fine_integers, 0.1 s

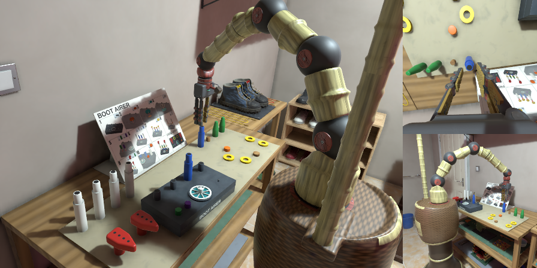R 664 -254 152, -1 2 -100, 3 100 2, 36. Camera -85 816 741, 51 -73 -45, -80 -60 6
66442,-25396,15200,-442,-31325,-356,3625

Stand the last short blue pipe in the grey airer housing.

66425,-25405,14421,-437,-31318,-363,3625
